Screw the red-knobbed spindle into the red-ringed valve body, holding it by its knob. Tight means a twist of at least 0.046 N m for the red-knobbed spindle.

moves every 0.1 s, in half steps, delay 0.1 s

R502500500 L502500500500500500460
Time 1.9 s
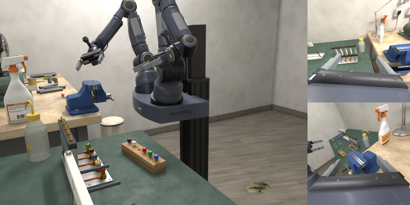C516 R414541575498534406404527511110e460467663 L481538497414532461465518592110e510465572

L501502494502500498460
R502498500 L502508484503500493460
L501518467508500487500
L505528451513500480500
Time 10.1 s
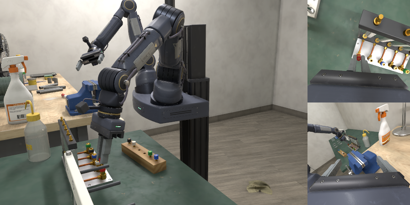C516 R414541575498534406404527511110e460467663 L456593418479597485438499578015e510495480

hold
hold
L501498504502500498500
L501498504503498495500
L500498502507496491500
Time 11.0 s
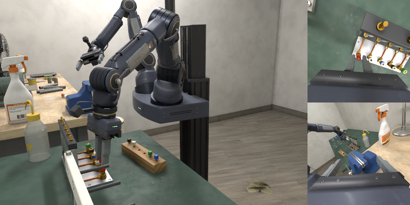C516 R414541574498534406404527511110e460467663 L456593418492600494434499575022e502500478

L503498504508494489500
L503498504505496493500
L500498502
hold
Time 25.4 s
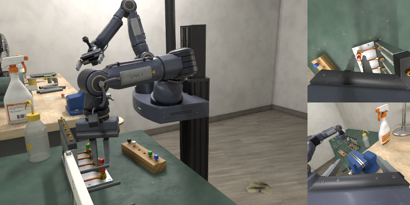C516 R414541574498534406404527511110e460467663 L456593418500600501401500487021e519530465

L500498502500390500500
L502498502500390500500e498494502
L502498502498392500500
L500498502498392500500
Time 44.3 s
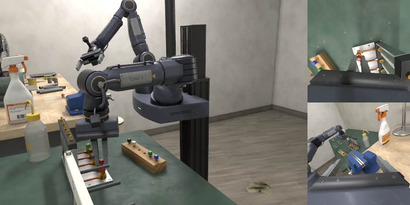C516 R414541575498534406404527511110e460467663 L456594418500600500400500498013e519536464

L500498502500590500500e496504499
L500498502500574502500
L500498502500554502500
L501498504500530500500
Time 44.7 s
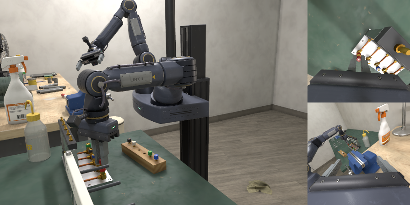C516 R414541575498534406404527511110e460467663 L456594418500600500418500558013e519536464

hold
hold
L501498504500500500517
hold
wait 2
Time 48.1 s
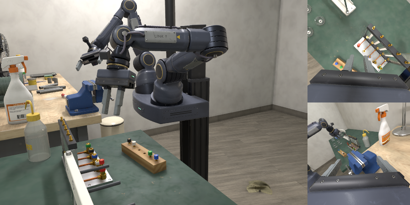C516 R414541575498534406404527511110e460467663 L462562432483591463408499539030e547514477

done
